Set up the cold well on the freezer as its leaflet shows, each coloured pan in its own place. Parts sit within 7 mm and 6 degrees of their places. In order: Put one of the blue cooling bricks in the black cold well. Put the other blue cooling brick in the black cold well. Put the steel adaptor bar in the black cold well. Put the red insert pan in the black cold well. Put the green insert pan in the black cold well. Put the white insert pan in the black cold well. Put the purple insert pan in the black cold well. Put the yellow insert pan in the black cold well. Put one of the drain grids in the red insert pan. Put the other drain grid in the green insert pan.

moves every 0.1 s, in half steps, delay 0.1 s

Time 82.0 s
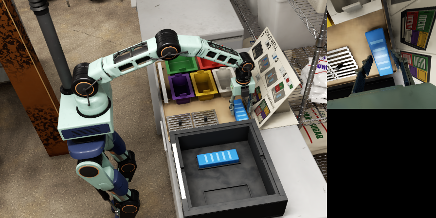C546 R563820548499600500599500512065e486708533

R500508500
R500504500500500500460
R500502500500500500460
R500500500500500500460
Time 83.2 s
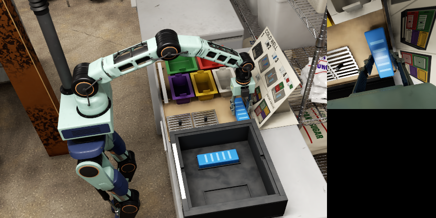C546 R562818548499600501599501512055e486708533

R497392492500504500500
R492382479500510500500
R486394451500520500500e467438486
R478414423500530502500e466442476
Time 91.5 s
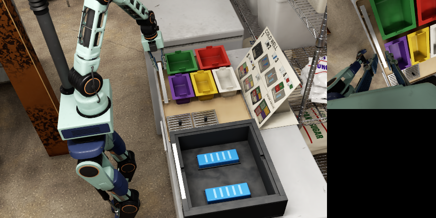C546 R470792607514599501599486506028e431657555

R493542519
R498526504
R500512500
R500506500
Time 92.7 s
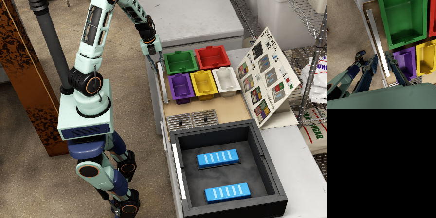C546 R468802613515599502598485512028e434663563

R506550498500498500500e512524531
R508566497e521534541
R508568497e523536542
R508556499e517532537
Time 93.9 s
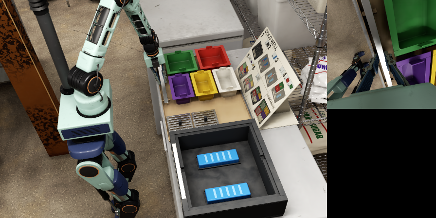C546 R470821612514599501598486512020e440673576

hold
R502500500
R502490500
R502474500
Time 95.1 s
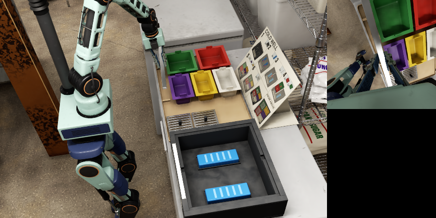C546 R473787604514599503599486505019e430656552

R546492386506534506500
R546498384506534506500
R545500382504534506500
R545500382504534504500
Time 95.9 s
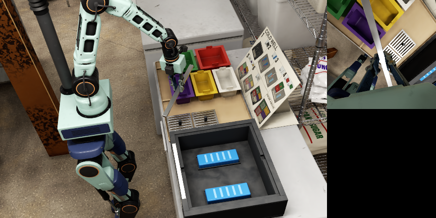C546 R493785554508599508589497455019e428652532

R547500380504536506500
R545500382504534506500
R546498384502534506500
R546498384502534506500
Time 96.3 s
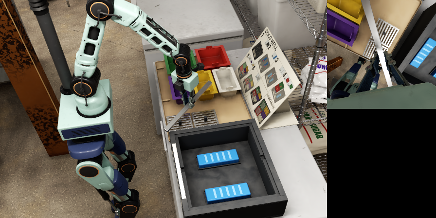C546 R504785529505599509574503433019e435655524

R545500382502534506500
R545500380502534506500
R545498382502534506500
R546498384502534506500e550538464
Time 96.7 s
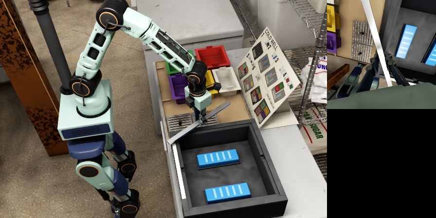C546 R514785503502599511554508416019e445660516

R547500382500536506500
R548500384500534506500
R546502386502532506500
R542504391502532506500
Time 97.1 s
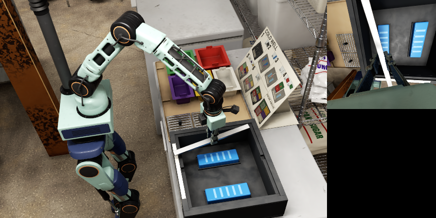C546 R524785478499599513530512405019e456670507

R534512415500526504500
R524516438498518502500
R514516467498510500500
R505512488
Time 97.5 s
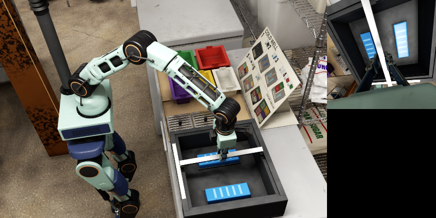C546 R531788461498599514513514402019e466682497

R502506498
hold
hold
R500500500
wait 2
R502508506
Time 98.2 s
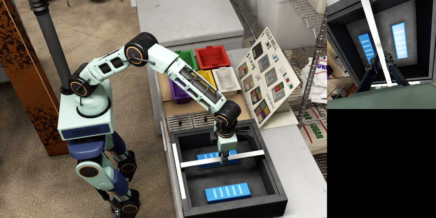C546 R531790460498599514512514402019e466684496

R505516510502502500500
R503522508
R500524502
R500520500
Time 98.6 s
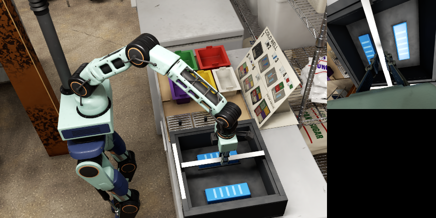C546 R532793461498599514511514402019e467685496

R500514498
R500508496
R500504494
R502502494498500500500
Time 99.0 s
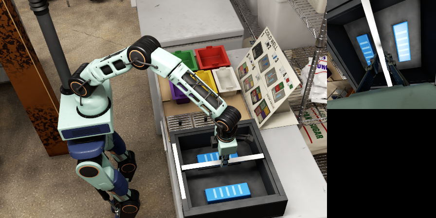C546 R532797461498599514511515402019e468687495

R502502494496500500500
R502504498490500499500
R500506500484502497500
R498506502480500497500
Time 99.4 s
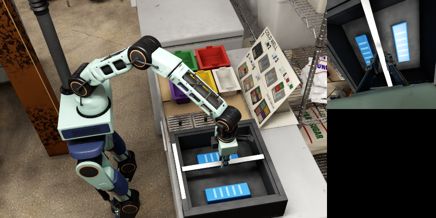C546 R532797461499599511512511401019e469686496

R498506504480500497500
R498504504484500499500
R500502504488500499500
R500502504492500499500
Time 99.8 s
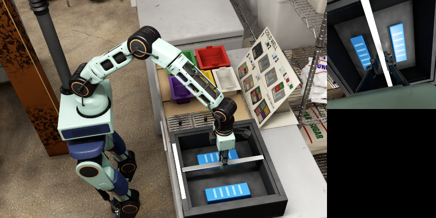C546 R532799461500600497512497401019e469682504

hold
hold
hold
R500502500500500500510
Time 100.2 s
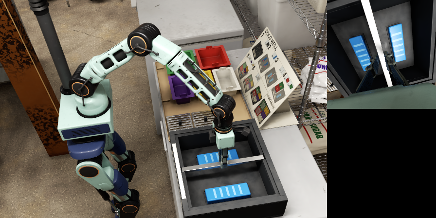C546 R532799462501600493512493401019e469681507

hold
hold
hold
R500494502
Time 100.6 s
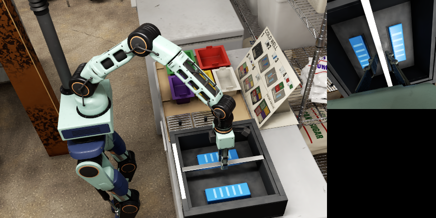C546 R532799462501600493512493401029e469682507

R500482502
R500464504
R501448512
R503452534
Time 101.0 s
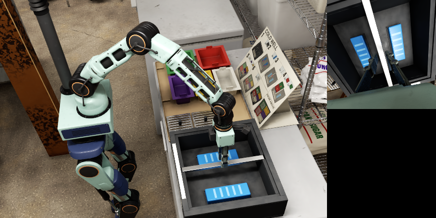C546 R532795462501600493512493401029e467680507

R503470562502500500500
R507488590502500500491
R508498608
R509500620502500502500
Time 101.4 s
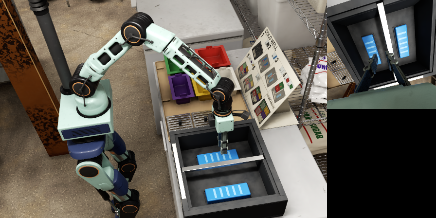C546 R533788475501600494512494401029e463674514

R509500626
R509500624
R507500624502500500500
R509500626504500500500e496498556
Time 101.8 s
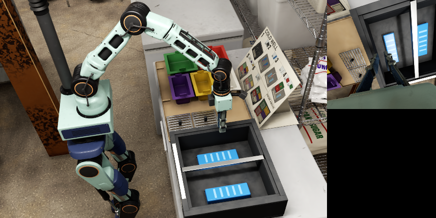C546 R534788501501600494512494401020e462671526

R509500626
R509502626
R507502624502500502500
R509500624504500502500
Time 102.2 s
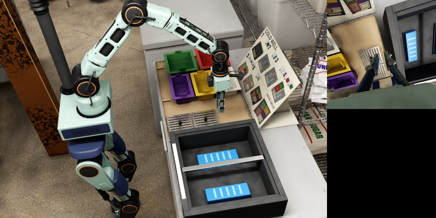C546 R536788529501600495512495401020e461671538

R511500624
R509500626
R507500628502500500500
R509500624
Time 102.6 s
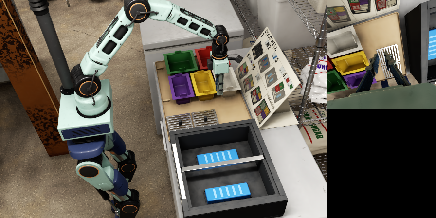C546 R538788556500600497512497401020e461675549

R509500624504500500500
R509500626
R509500622
R507500626504500500500
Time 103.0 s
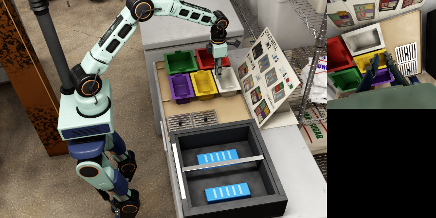C546 R539788579500600498511498401020e463682560

R509502624
R509506620
R509514618
R507524598504500498500
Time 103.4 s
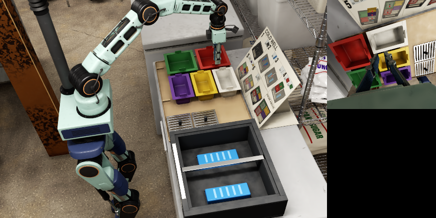C546 R541789610499600499511499401020e466695572

R505534566
R503532536
R503524516
R502512504
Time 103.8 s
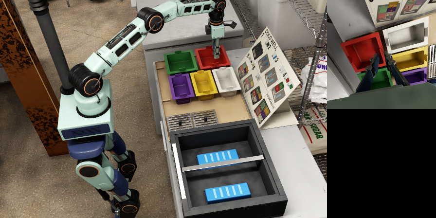C546 R542795625500600500511500401020e469709579

R502506500
hold
hold
hold
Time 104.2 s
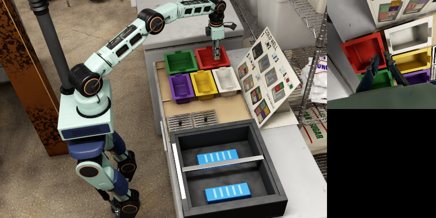C546 R542797626500600500511500401020e469710579

hold
R498510498
R496520498
R496536498498498502500
R496546498
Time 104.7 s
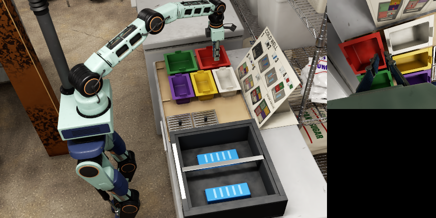C546 R542799625500600500511500401020e469710579

R498546498
R498534500
R498522500
R500514500
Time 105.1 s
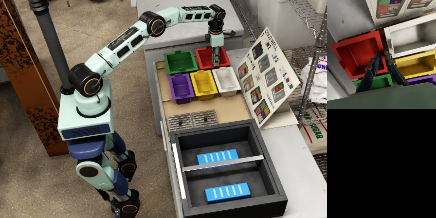C546 R541808625499600500512500401020e470714580

R500506500
R500502500500500500480
hold
hold
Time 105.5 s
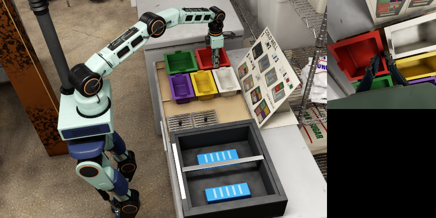C546 R541809625499600500512500401020e470715580

hold
hold
hold
R500498500
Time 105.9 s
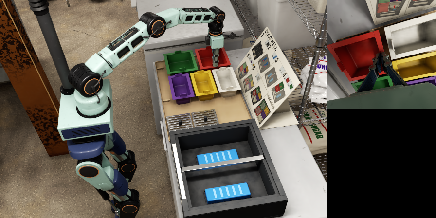C546 R541810625499600500512500401003e470715580

R500488500
R500472500
R500444500
R500416498
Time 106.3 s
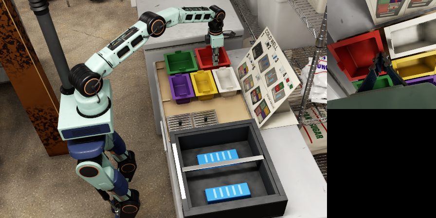C546 R541808625499600499512499401003e470714580

R500392496
R497384486
R493392462
R487410437
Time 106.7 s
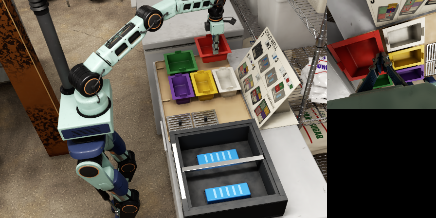C546 R541786624500600499512500401003e467704577

R483440407e463402455
R477468385e458406449
R475488378
R475494376
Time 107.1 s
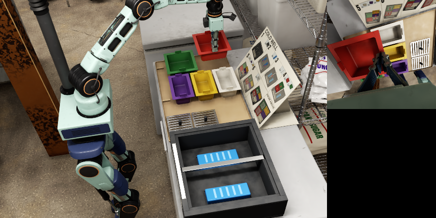C546 R538772605500600500512500401003e460683568

R477498375
R475500374
R475500374
R475498376
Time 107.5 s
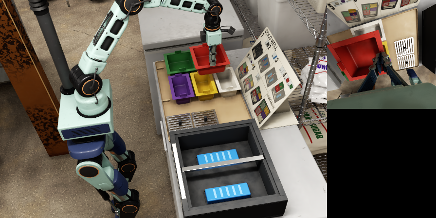C546 R532772578500600500512500401003e453670555

R475498376
R475498374
R475498374
R477498375
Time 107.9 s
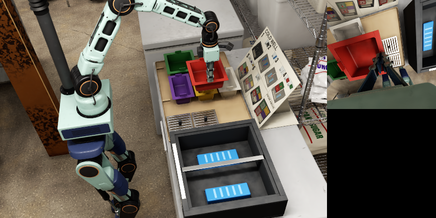C546 R527772551500600500512500401003e448663543

R477500373
R475500374
R475498376
R475498378
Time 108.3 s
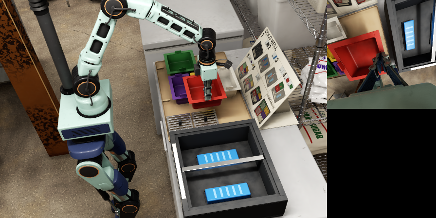C546 R522772523500600500512500401003e445660533

R475500378
R475500376
R475498374
R477498373
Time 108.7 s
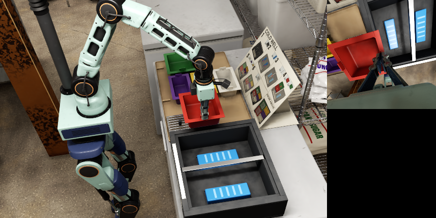C546 R517772497499600500512500401003e445659524

R477504381e515512463
R478512387
R481522409
R488530441
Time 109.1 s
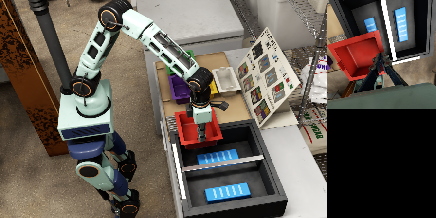C546 R512773470499600501512501401003e448662515

R494528470
R499518492
R498508500
R500502500
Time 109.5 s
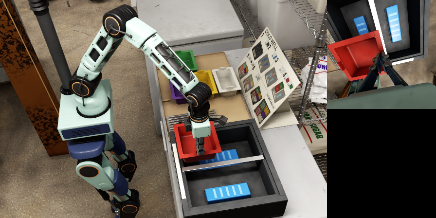C546 R510779462500600500512500401003e451665510

R500500500
hold
hold
hold
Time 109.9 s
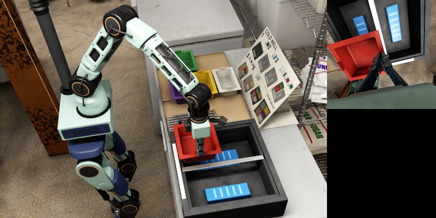C546 R510779462500600500512500401003e451665510

R502510502
R504526502502500500500
R504546502504500500500
R504560502504500500500
